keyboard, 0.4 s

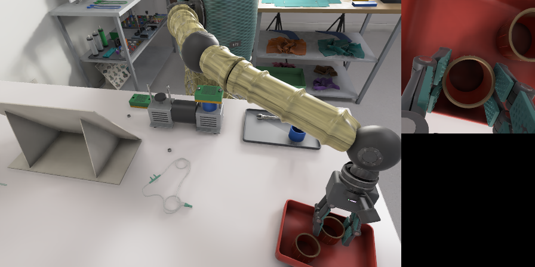R 285 565 225, -11 96 -26, -92 0 39, 51. Base. Camera 603, -4 71 71, 100 5 0

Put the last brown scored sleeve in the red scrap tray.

> f2 z12
